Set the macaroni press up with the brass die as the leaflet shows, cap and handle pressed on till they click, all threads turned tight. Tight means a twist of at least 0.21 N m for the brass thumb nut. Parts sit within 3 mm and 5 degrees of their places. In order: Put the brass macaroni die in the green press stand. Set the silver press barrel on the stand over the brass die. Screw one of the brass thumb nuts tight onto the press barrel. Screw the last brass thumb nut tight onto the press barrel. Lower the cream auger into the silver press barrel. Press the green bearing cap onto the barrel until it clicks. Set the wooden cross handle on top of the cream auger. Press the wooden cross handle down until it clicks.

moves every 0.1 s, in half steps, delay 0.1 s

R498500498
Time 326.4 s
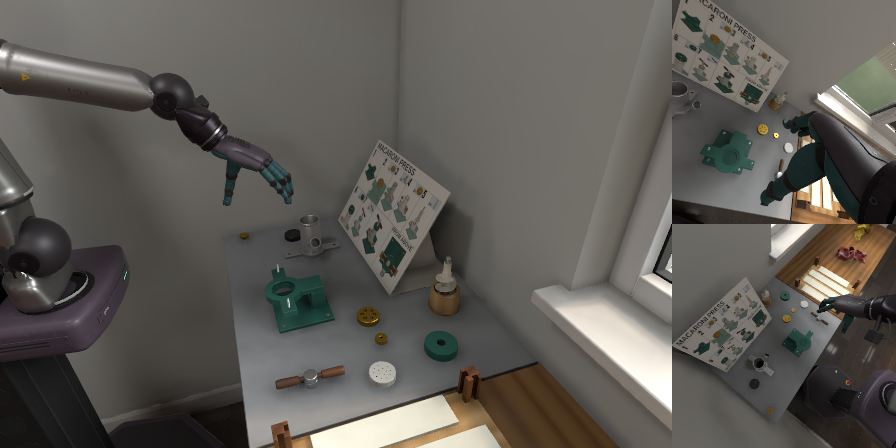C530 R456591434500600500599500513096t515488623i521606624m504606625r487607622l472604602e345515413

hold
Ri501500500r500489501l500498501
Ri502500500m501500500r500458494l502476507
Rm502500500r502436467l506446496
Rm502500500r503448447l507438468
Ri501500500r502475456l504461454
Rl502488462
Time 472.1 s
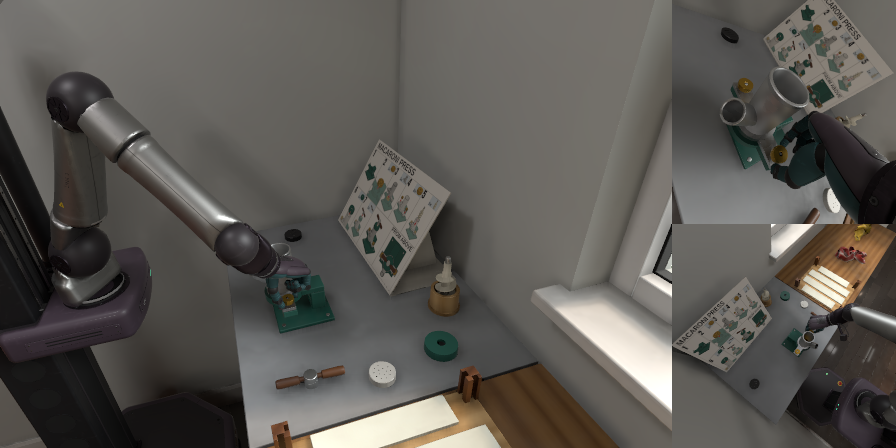C530 R466650429500600500562500579019t514523625i517569625m506544572r490541564l478540558e390539427

Rt484506500i514494500
Rt487508500i513492500
Rt496510499i505491499
Rt506512499i497489498
Rt511514498i492486496
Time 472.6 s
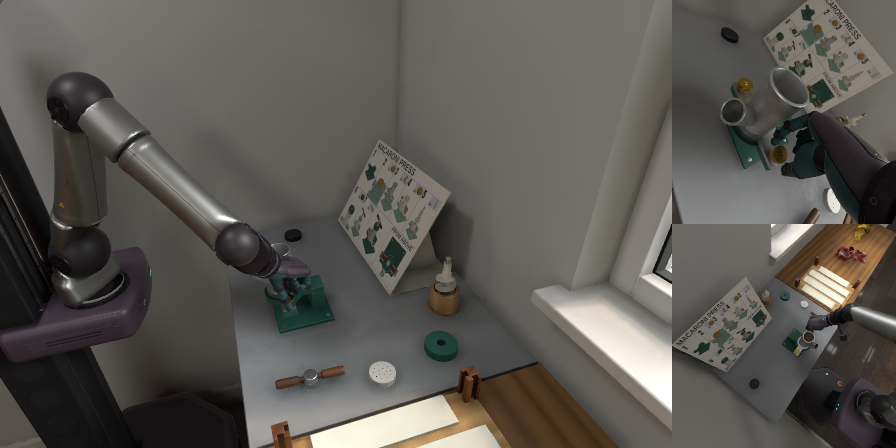C530 R466651429500600500562500579005t498532625i532560625m506544572r490541564l478540558e391539427

Rt512508500i493490497
hold
Rt511506499i494491496
Rt511507498i493491496
Rt512508497i493490495
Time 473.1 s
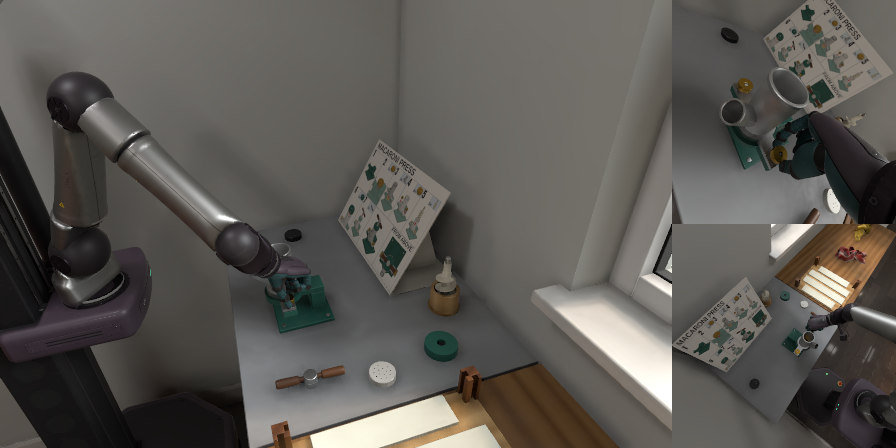C530 R466650429500600500562500579004t504533625i528560625m506544572r490541564l478540558e390539427

Rt512509497i493490496
Rt512511496i494489495
Rt511512496i494488496
Rt510513496
Rt504499500i497502500
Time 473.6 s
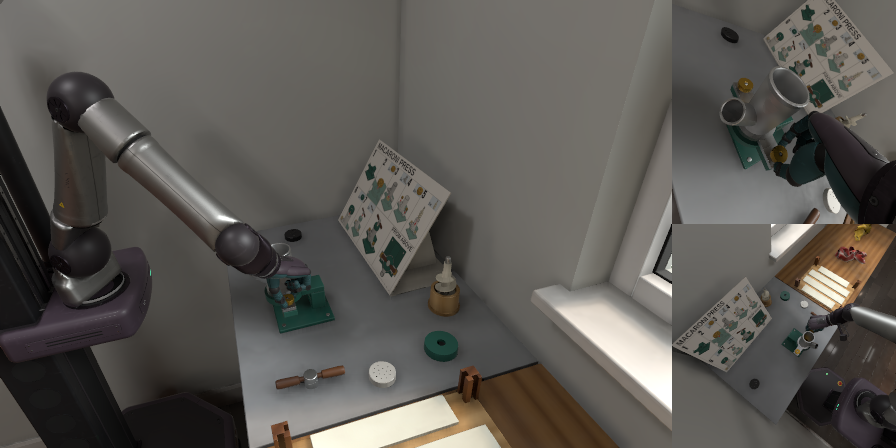C530 R466651429500600500562500579011t514528625i516564625m506544572r490541564l478540558e391539427

Rt501496500i499504500
Rt500495500i500506500
Rt497496500i503504500
Rt491499500i509501500
Rt486504500i514496500
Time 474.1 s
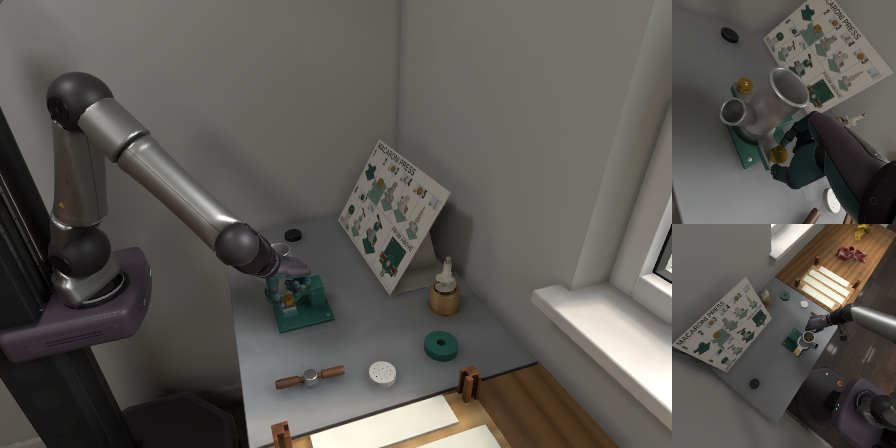C530 R466651429500600500562500579019t513523625i517569625m506544572r490541564l478540558e391539427

Rt485508500i514492500
Rt492509500i508492500
Rt501511499i499490498
Rt509514499i493487497
Rt511513498i492486496
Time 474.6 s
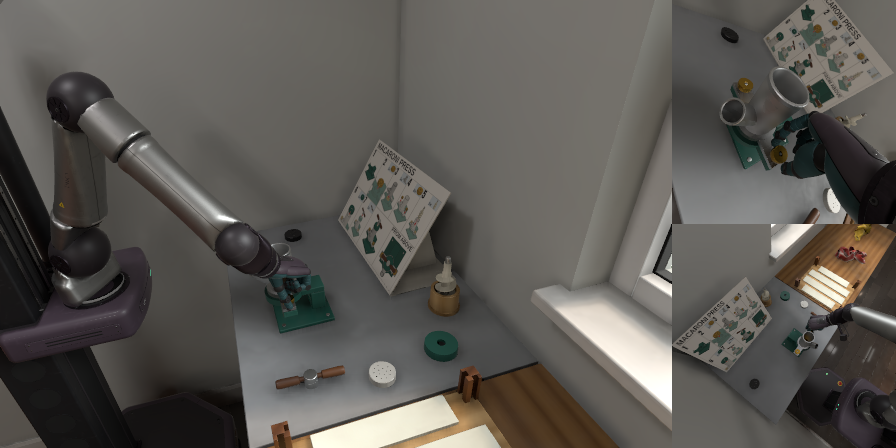C530 R466651429500600500562500579003t500534625i530559625m506544572r490541564l478540558e391539427

Rt511507500i494490497
Rt511507499
Rt512507499i494491496
Rt512508497i493490495
Rt513509497i493490495
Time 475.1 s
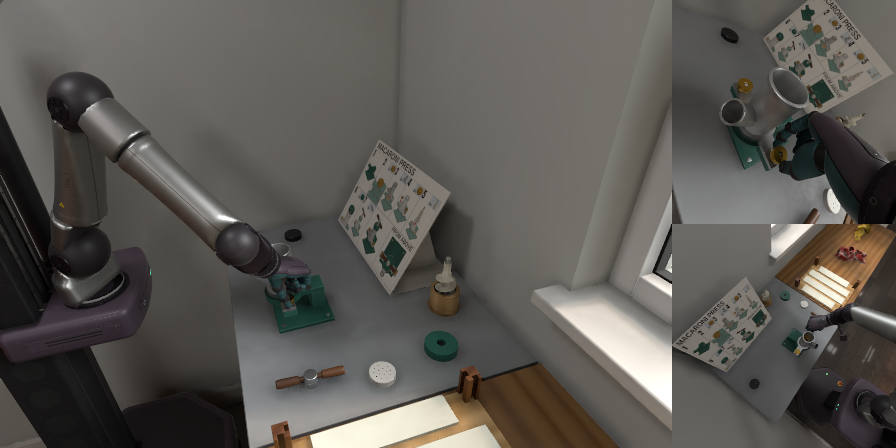C530 R466650429500600500562500579006t504532625i526561626m506544572r490541564l478540558e391539427

Rt513510496i493489495
Rt512512497i494489496
Rt511513496
Rt509514496i498487496
Rt503497500i498503500
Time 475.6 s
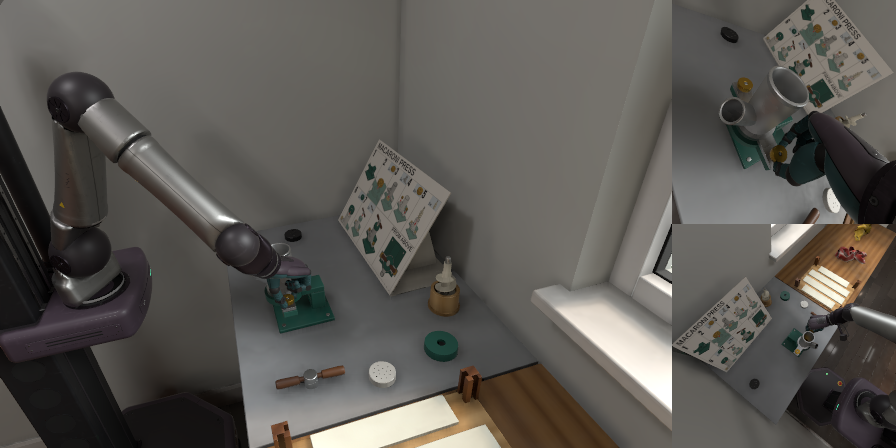C530 R466651428500600500562500579011t514528625i516564625m506544572r490541564l478540558e391539427

Rt502494500i499505500
Rt499495500i501505500
Rt494497500i507502500
Rt487502500i512498500
Rt485507500i515494500
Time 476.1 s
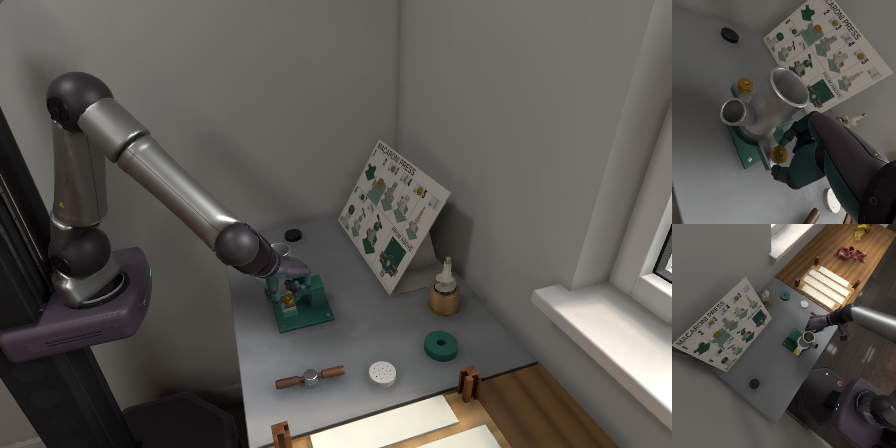C530 R466651429500600500562500579018t509523625i522568626m506544572r490541564l478540558e391539427

Rt489509500i511492500
Rt498510500i503491499
Rt506512499i495488497
Rt511514498i492486496
Rt511508500i493489497
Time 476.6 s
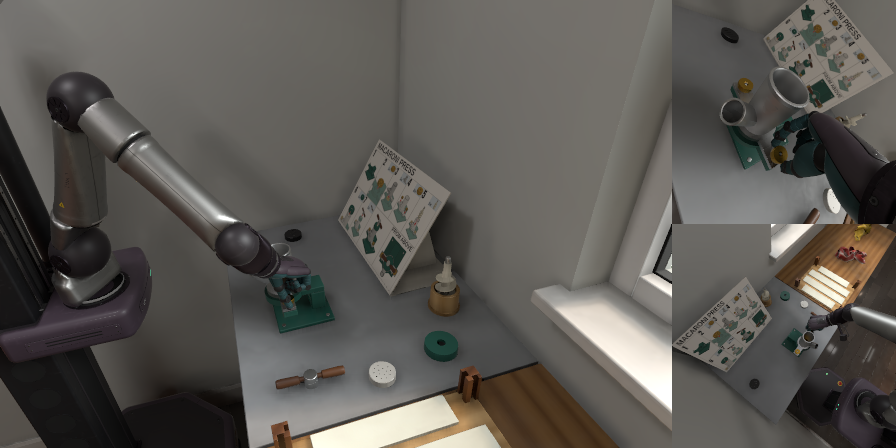C530 R466651429500600500562500579002t501534625i530559625m506544572r490541564l478540558e391539427

Rt511507499
Rt512507499i493490496
Rt512508498i493490495
Rt512508497i492489495
Rt513510496i493489495
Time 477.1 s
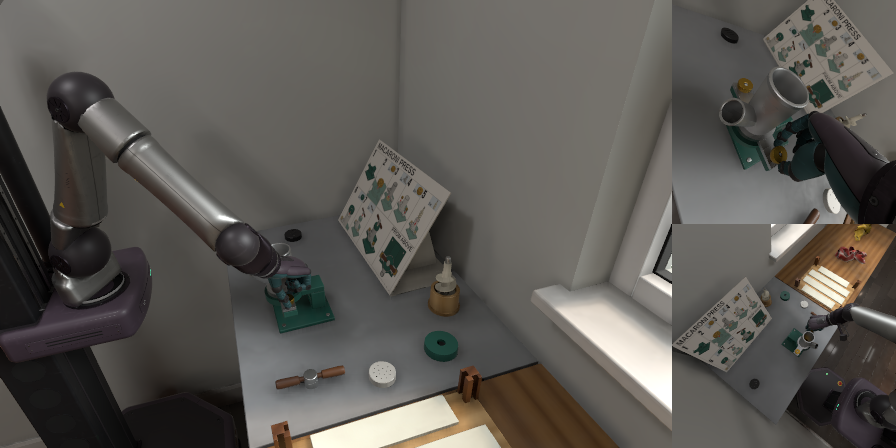C530 R466651429500600500562500579007t506531625i525562626m506544572r490541564l478540558e391539427

Rt512511496i494488495
Rt511513496i496487495
Ri497487496
Rt502498500i497501500
Rt500495500i498504500
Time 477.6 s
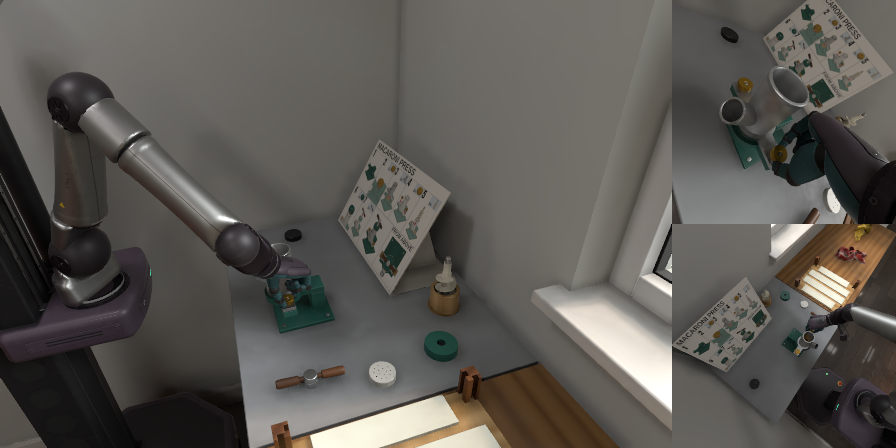C530 R466651428500600500562500579011t515528625i516565625m506544572r490541564l478540558e391539427

Rt500494500i500505500
Rt496496500i504503500
Rt490500500i510500500
Rt484505500i514495500
Rt485508500i513493500
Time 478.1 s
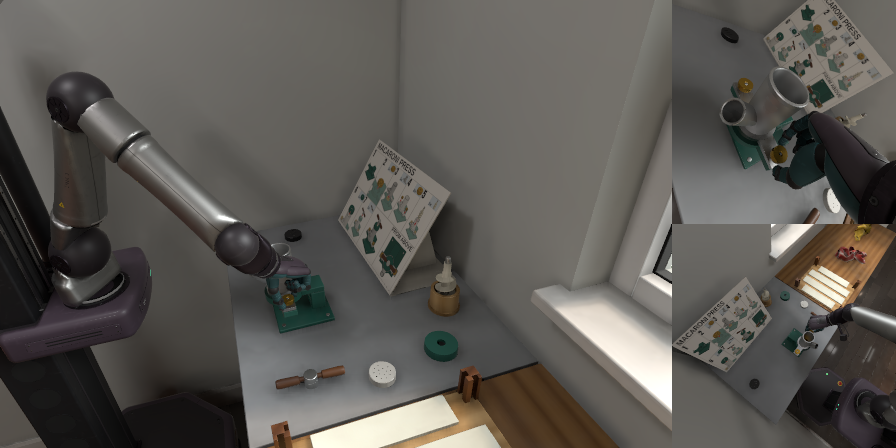C530 R466651429500600500562500579018t508523625i522568626m506544572r490541564l478540558e391539427

Rt493509500i506492500
Rt504512499i498489498
Rt511514498i493486496
Rt513509499
Ri494490497
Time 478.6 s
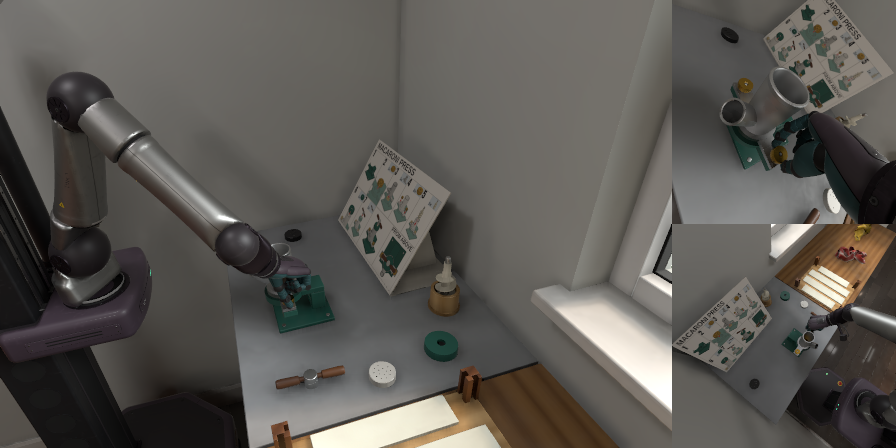C530 R466651429500600500562500579001t501535624i530558625m506544572r490541564l478540558e391539427

Rt511506499i494491496
Rt511507498i493490496
Rt512508498i493490496
Rt512509497i493490495
Rt512510497i493489496
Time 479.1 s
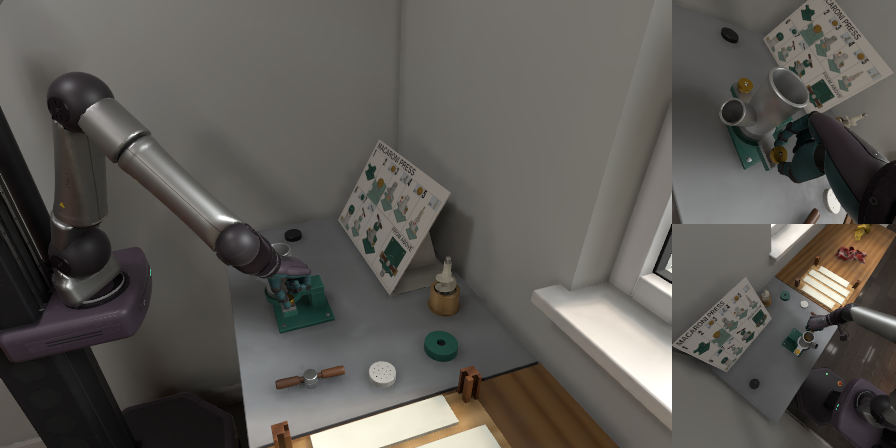C530 R466651429500600500562500579007t506531625i525561626m506544572r490541564l478540558e391539427

Rt512512496
Ri496488496
Rt504499500i496501500
Rt502496500i498503500
Rt501495500i499506500
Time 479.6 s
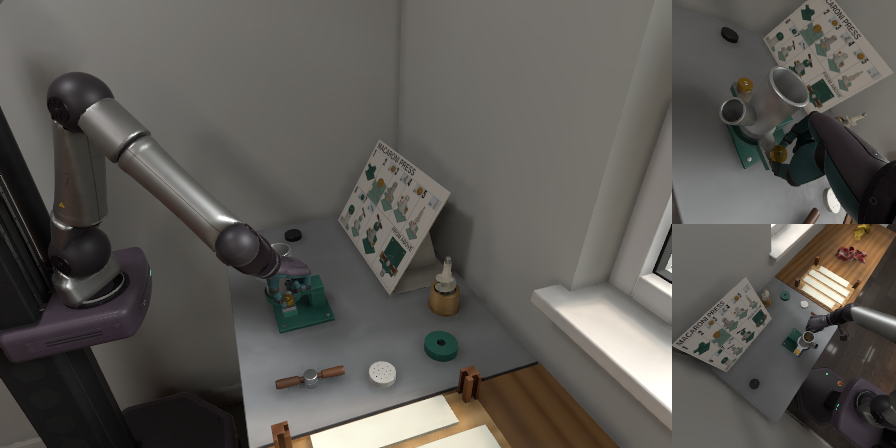C530 R466651428500600500562500579012t514527625i515565626m506544572r490541564l478540558e391539427

Rt499496500i502504500
Rt492499500i507502500
Rt486503500i513497500
Rt485507500i515493500
Rt490509499i510492499
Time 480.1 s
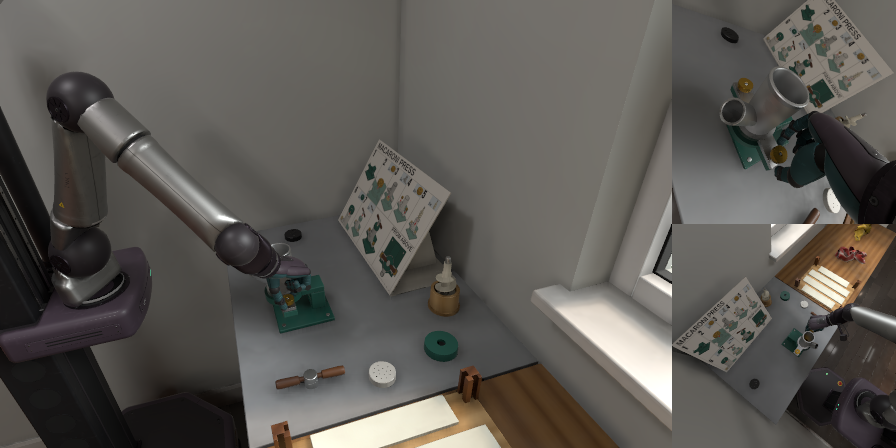C530 R466651429500600500562500579016t504524625i525567626m506544572r490541564l478540558e391539427

Rt499511499i501490498
Rt508513499i494487497
Rt511513499i492486496
Rt512507500i494490497
Rt511507499
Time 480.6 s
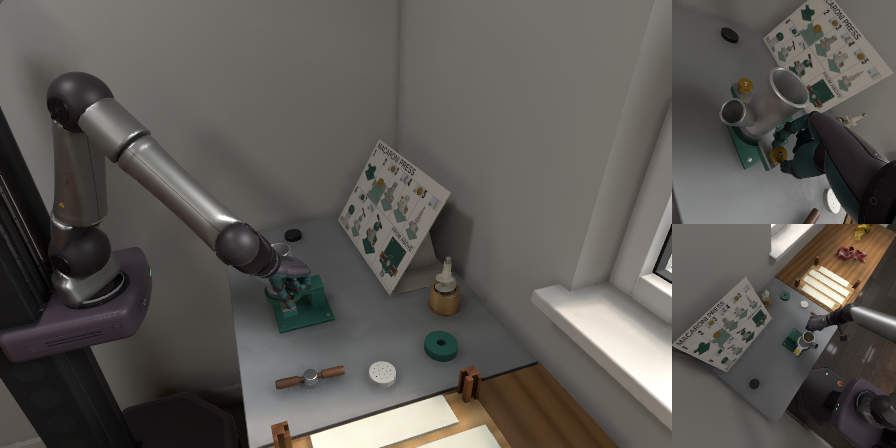C530 R466650429500600500562500579001t501535624i529558625m506544572r490541564l478540558e391539427

Rt512507498i494491496
Rt512508498i493491496
Rt512508497i492491495
Rt513510497i493490496
Rt513511497i494489496
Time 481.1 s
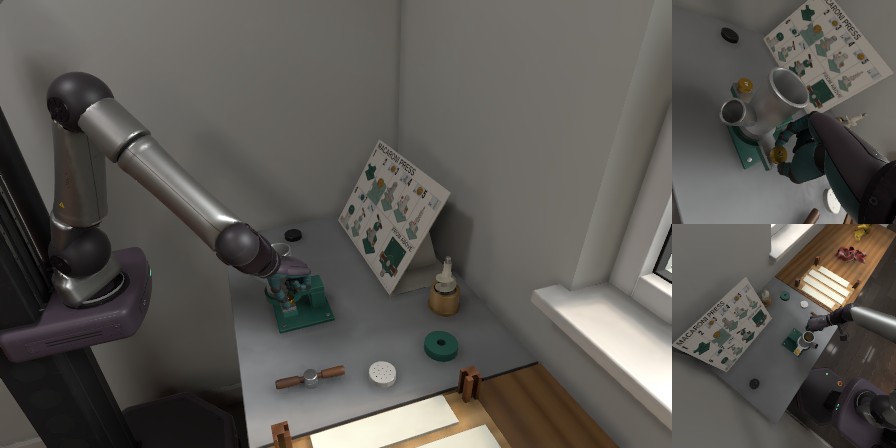C530 R466651429500600500562500579008t506530624i523562625m506544572r490541564l478540558e391539427

Rt512513496i496488496
Ri497487496
Rt503498500i497502500
Rt502495500i499505500
Rt500495500i501505500
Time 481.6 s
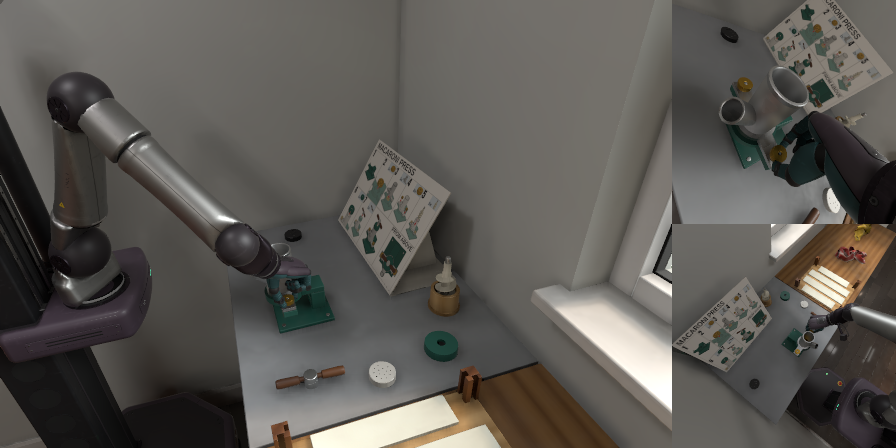C530 R466651428500600500562500579014t514526625i515566626m506544572r490541564l478540558e391539427

Rt495497500i505503500
Rt488501500i511499500
Rt484506500i514494500
Rt487508500i513493500
Rt496510499i505491499
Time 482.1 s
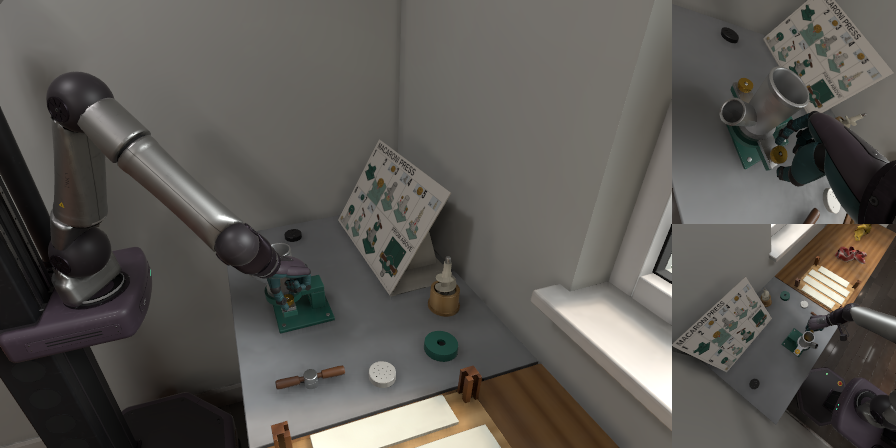C530 R466651429500600500562500579014t501526625i528565626m506544572r490541564l478540558e391539427

Rt506512499i497489498
Rt511514498i492486496
Rt512508500
Ri493490497
Rt511507499i493490496
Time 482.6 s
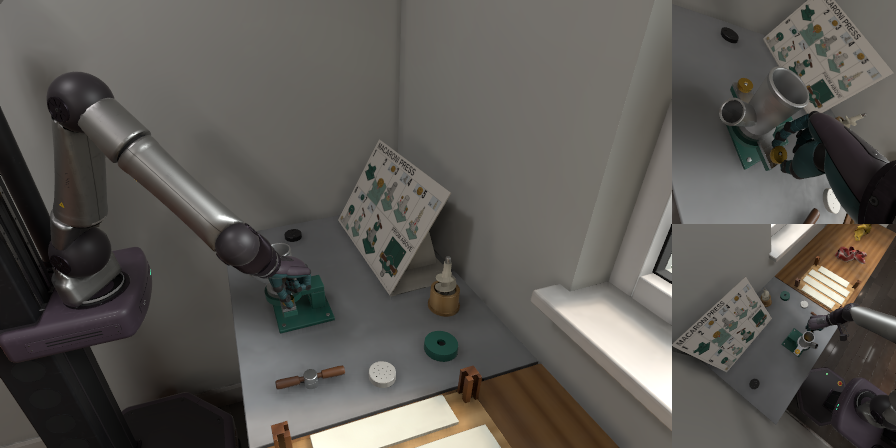C530 R466650429500600500562500579003t502534625i529559626m506544572r490541564l478540558e391539427

Rt512508498i493490496
Rt512508497i493489495
Rt513509497i494489495
Rt513510496i494488495
Rt512512496i495487495
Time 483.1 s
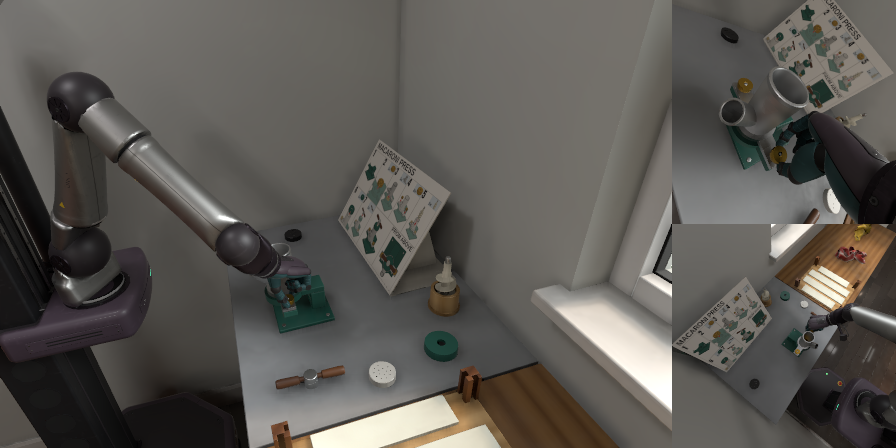C530 R466651429500600500562500579009t508530624i522563626m506544572r490541564l478540558e391539427

Rt510513496i496487496
Rt503498500i496501500
Rt501496500i499504500
Rt500494500i500505500
Rt497496500i503503500
